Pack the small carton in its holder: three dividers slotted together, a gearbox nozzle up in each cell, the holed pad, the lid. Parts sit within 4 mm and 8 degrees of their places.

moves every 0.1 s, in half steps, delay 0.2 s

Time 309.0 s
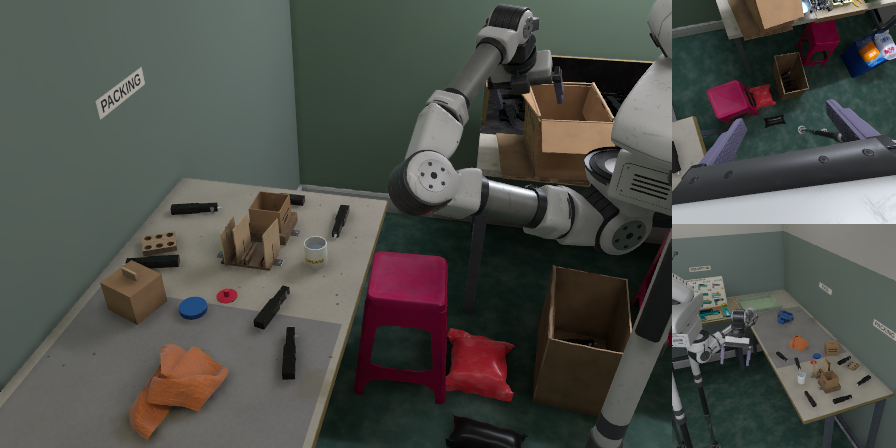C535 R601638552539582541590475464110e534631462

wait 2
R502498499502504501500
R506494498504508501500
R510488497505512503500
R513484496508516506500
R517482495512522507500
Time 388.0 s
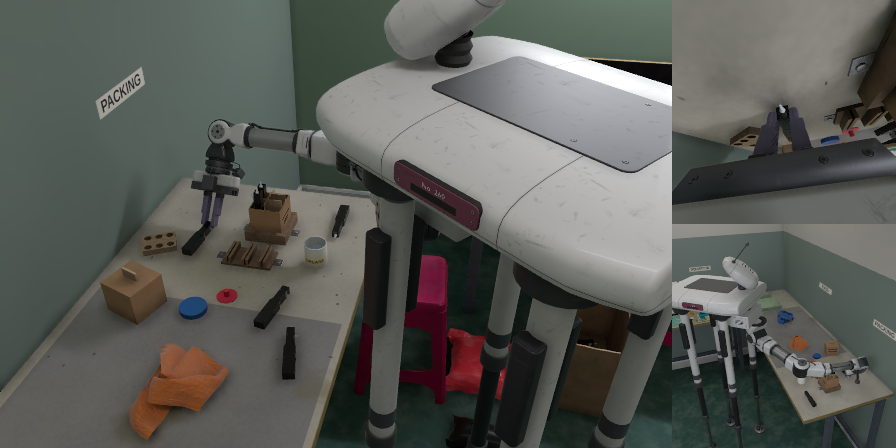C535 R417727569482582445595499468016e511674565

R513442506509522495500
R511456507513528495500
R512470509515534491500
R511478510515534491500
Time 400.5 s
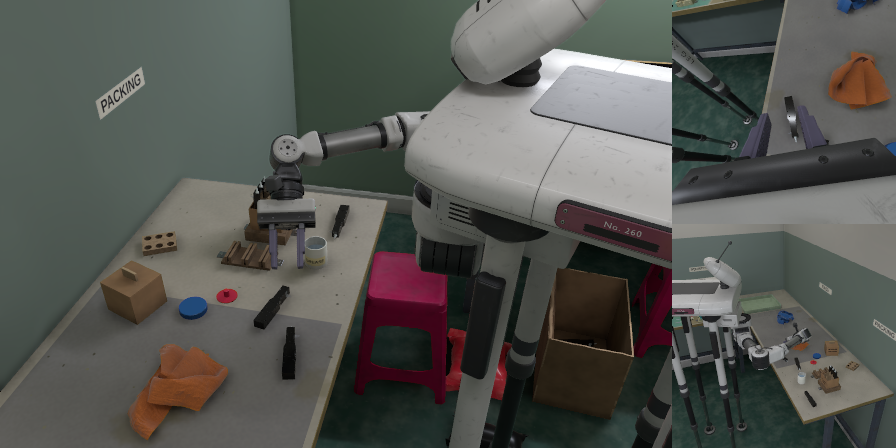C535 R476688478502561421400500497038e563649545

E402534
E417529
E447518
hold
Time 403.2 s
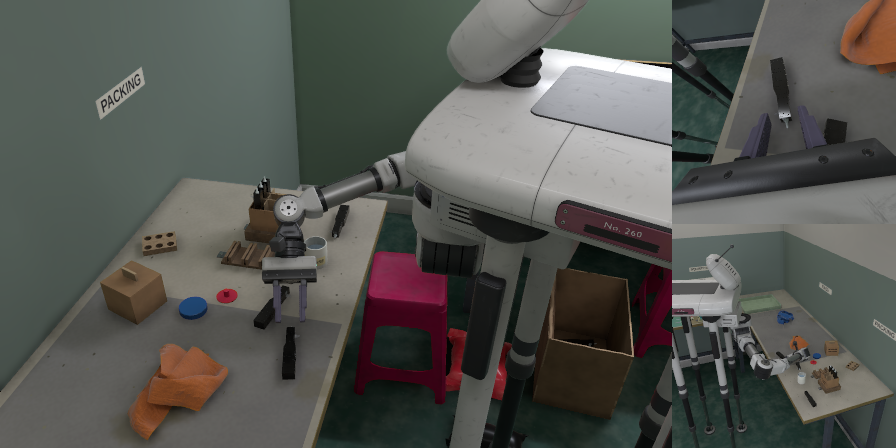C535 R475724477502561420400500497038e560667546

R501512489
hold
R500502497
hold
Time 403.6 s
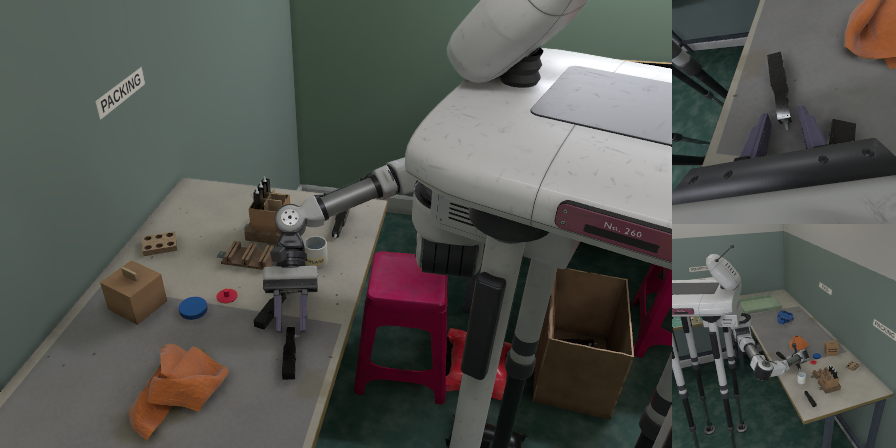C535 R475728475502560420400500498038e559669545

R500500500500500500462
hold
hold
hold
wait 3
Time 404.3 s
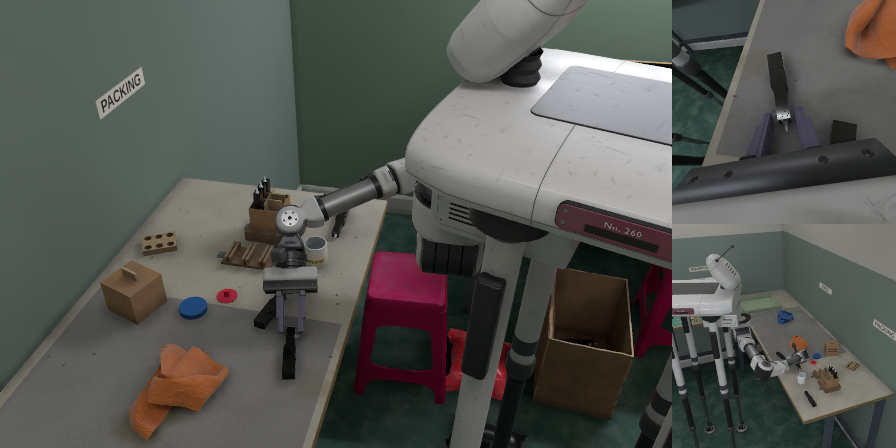C535 R475728474502561420400500498022e559669545

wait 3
R498480501503500500500
R498458504510502500500e498456504
R497436513520502499500e501420507
R497422521527504501500
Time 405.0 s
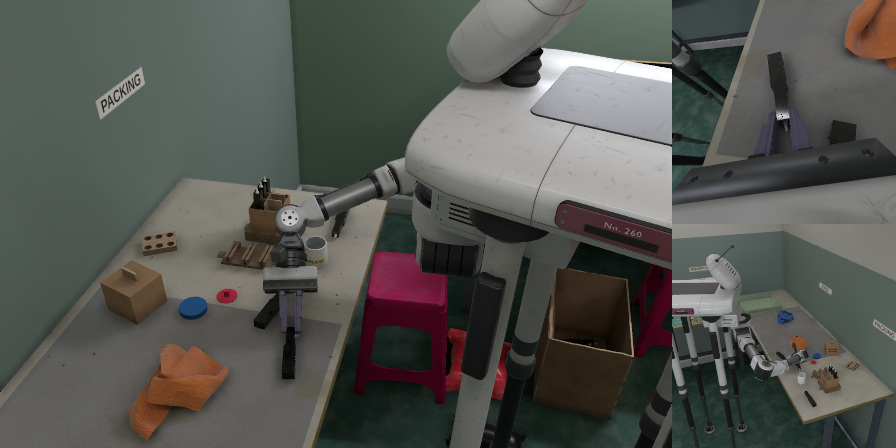C535 R475727475502561421400500498016e559668545

R494416531533504502500
R495416541536506499500
R494420552537506498500e502392483
R491424562537506498500e504394476
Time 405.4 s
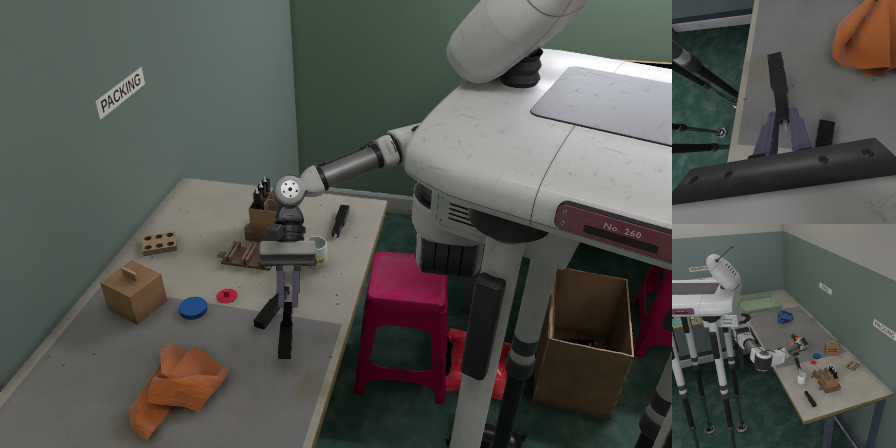C535 R474712479499575434400500501016e560650546

R490430573537506498500e503424479
R490434581537506498500e504458486
R488438588537506498500e501482494
R489442593539506497500e493492498
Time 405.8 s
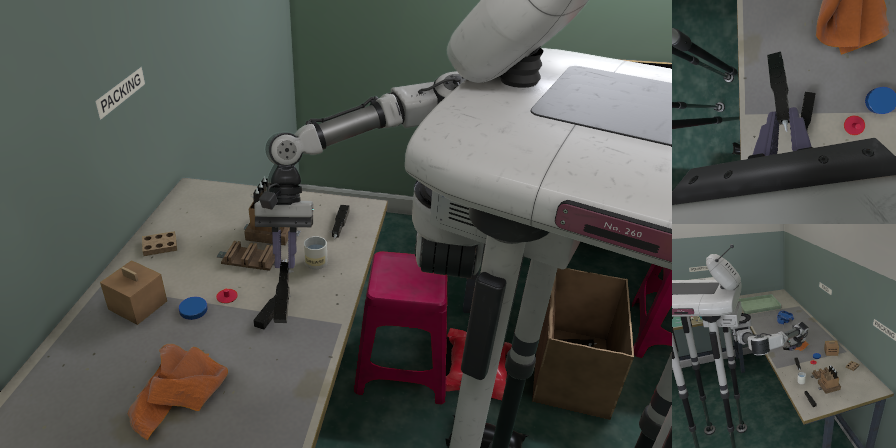C535 R473696492498590456400500505016e560629542

R487446597539506497500e487494500
R488450601539506497500e484500503
R487456604537506495500e482486497
R487460604537506495500
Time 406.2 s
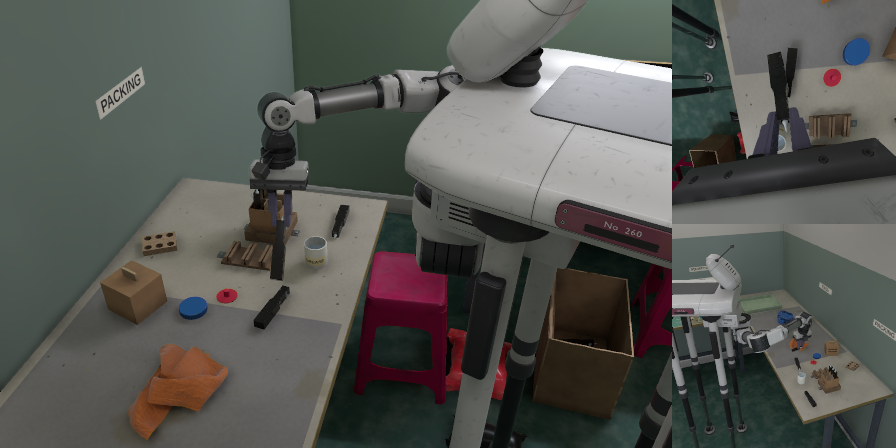C535 R470684511498598482400500510016e560627541

R487462604539504494500e481474493
R489464603539506494500e477490498
R488470601539506494500
R488474598539506494500
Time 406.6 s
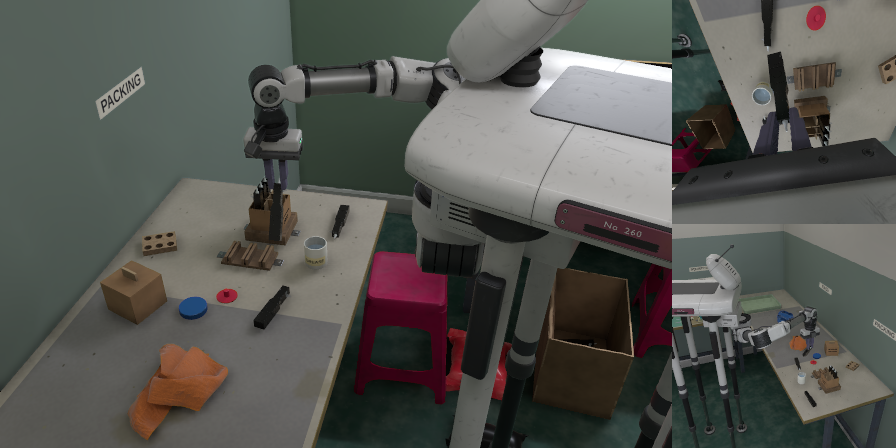C535 R468675533502600509401500514016e556623540

R491474593539506494500
R492478587539504494500e478486495
R491484586536504493500e474504503
R490488581533504493500
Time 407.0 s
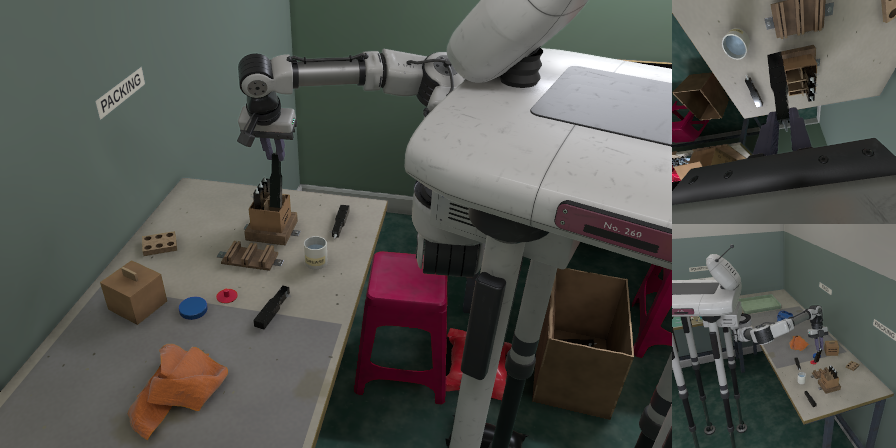C535 R465669554507593536402500519016e552619538

R492494572526504494500
R493498560519502495500
R495502538
R499502514503500500500
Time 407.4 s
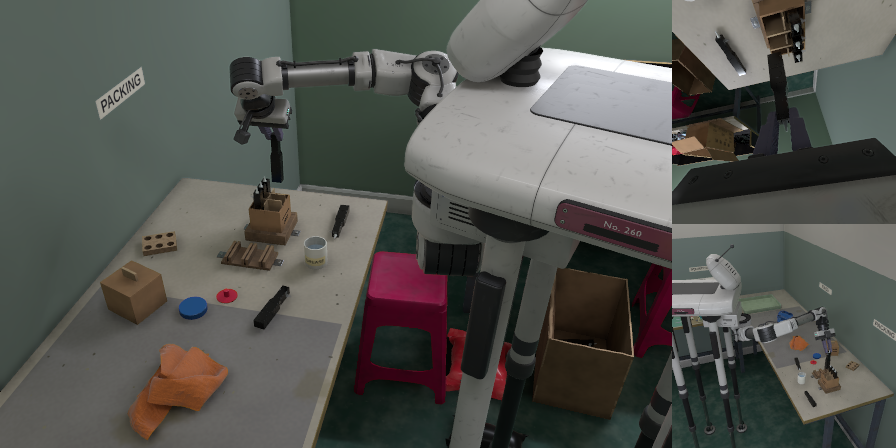C535 R464666570513582556402500522016e547619539

hold
hold
R500516500
R500534500
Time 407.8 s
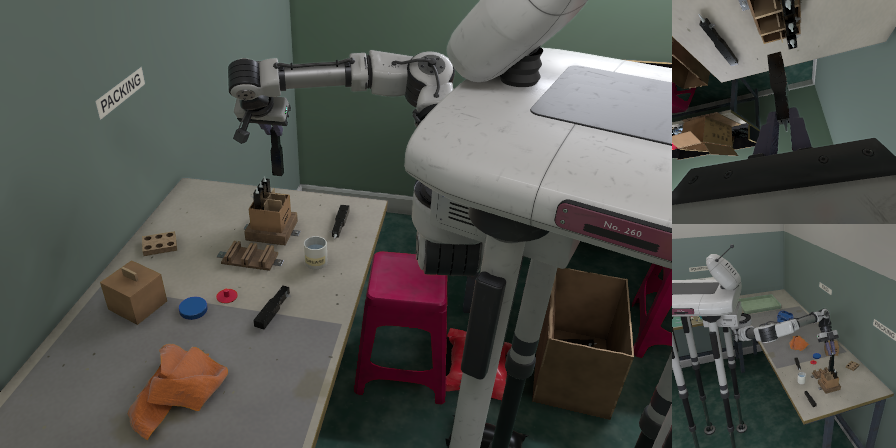C535 R463666575514580559403500522016e546619539

R500550500
R499558498e496520508
R499550498
R496536495
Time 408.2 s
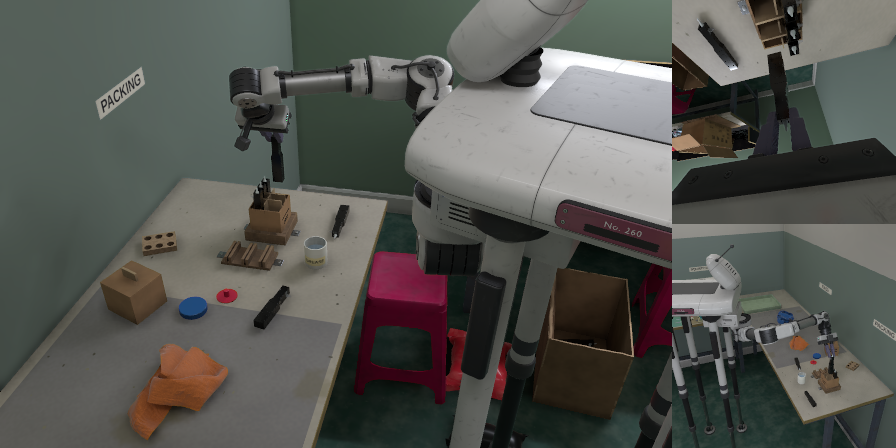C535 R463672575513580559402500522016e546622540

R498526494
R498522494
R497518497
R499514498
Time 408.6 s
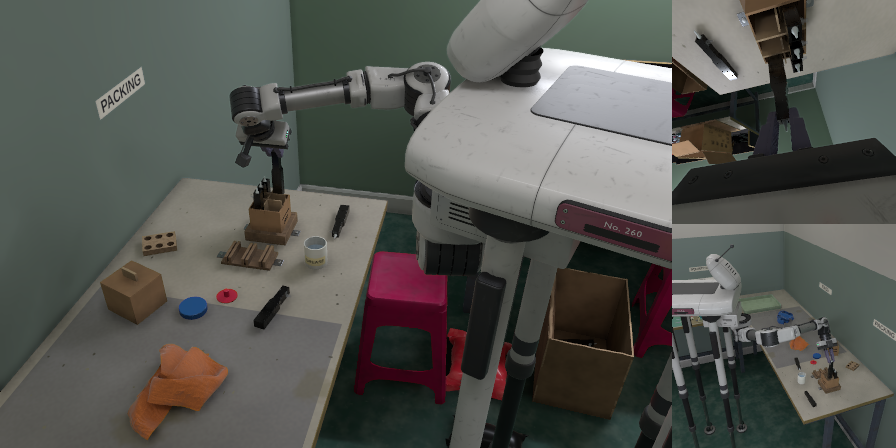C535 R463681574513580559402500522016e545626542

R500508500
hold
R500500500
hold
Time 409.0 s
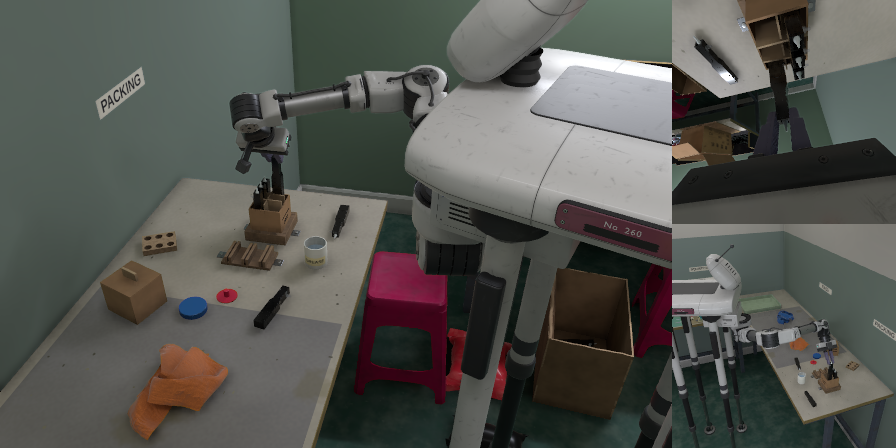C535 R462684574513580559402500522016e545627542

R500504500
R500518500
R501536502
R500554503e495520507
R500564503e495522507
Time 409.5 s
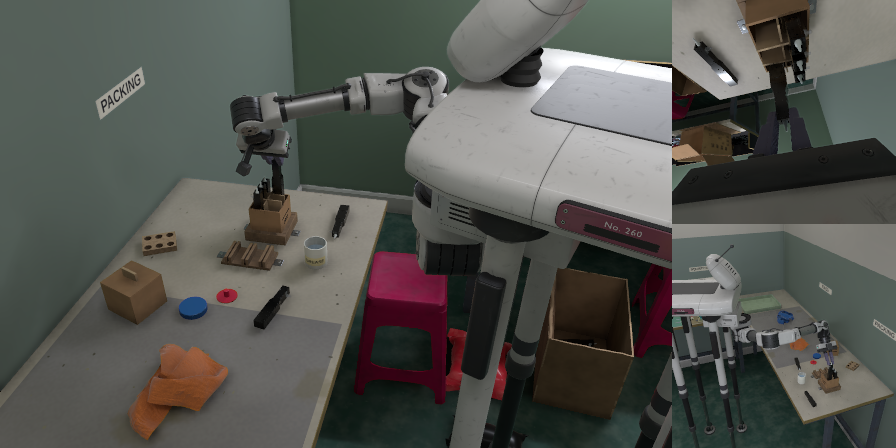C535 R462686574513580559402500522016e545628542

R500560500
R502548499
R499532498
R499520498
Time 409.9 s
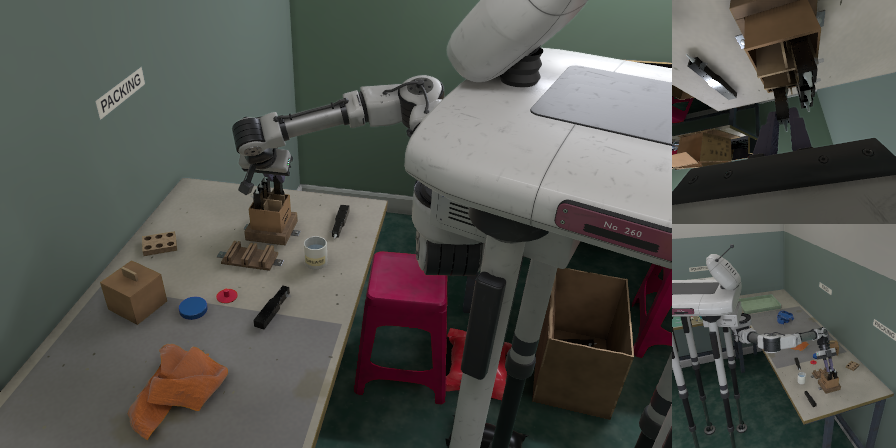C535 R463699574514580559402500522016e544634544

hold
hold
hold
R500502500500500500510
R500502500500500500506
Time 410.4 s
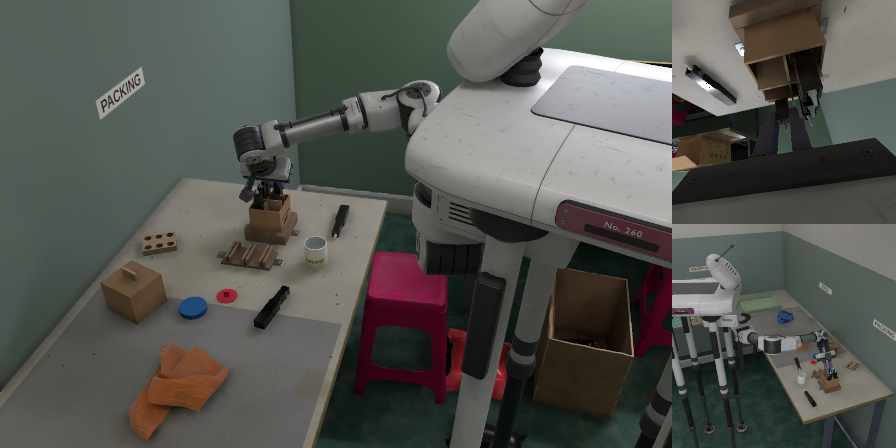C535 R462702573513580559402500522016e543636544

hold
hold
hold
hold
hold
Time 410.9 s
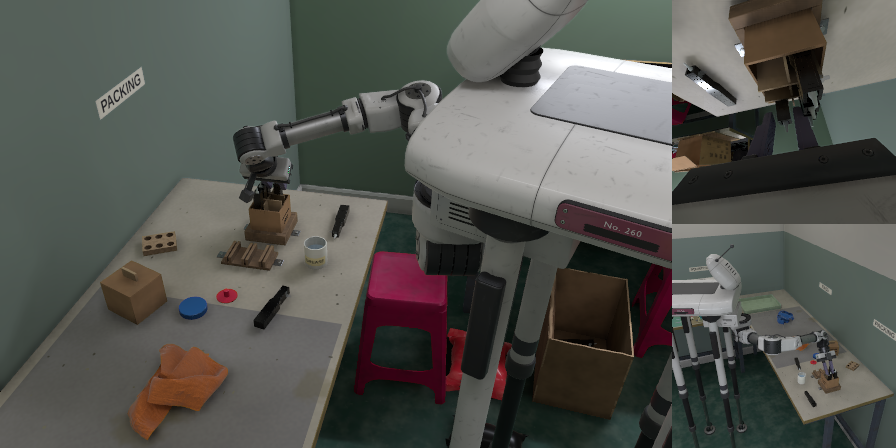C535 R462702573513580559402500522022e543636544

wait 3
R501484494
R500468487496500501500
R499466480488502502500
R498476476480504504516e509490498
R502490467472504507500
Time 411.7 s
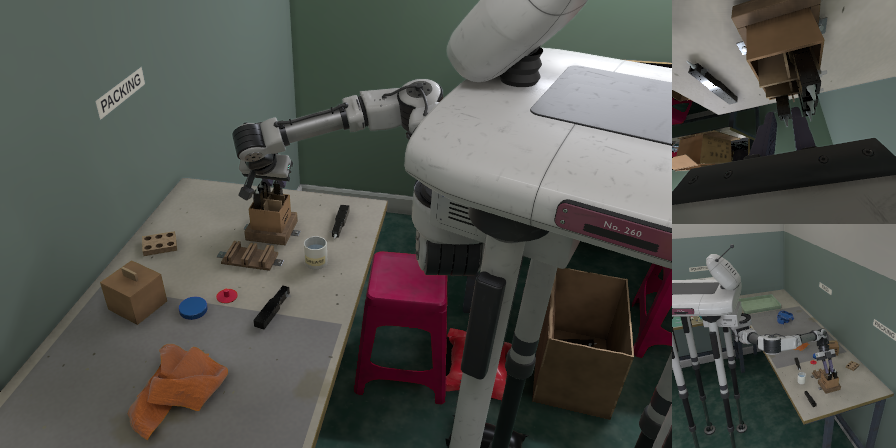C535 R462699572513580558402500522022e544635544

R505502459466504510500
R508510447464506509500
R510516437464506509500
R511520426464506509500e528530505
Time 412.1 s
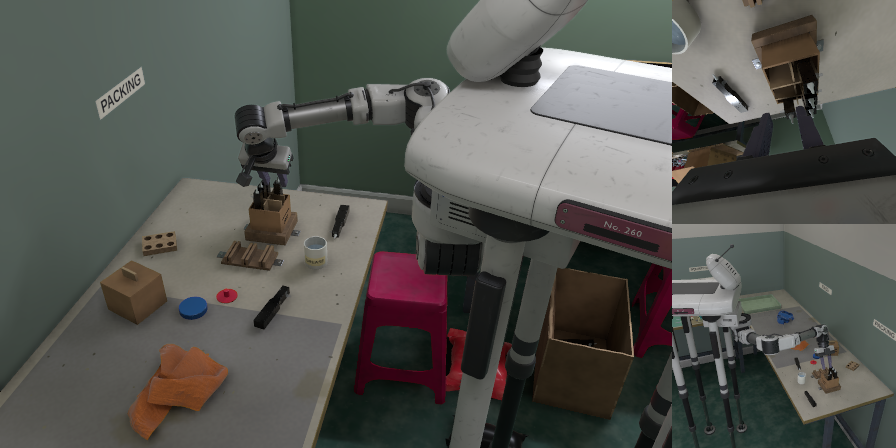C535 R463696565511590542403500525038e547635544

R512524420465506511500e529532504
R512526414463506512500e532540504
R514530413462506511500e532550504
R514532410462506511500e535552502
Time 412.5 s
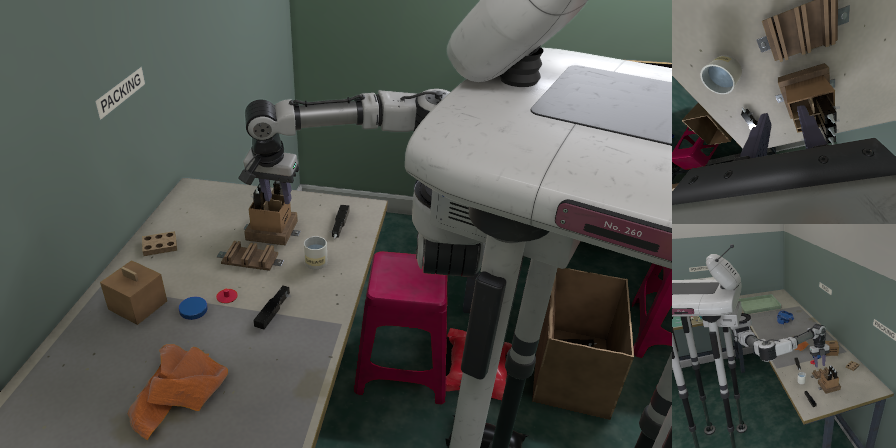C535 R465700551505598517404500529038e552642546

R512534412463504512500
R512534414465504514500
R510536419465506514500
R511538426463506512500
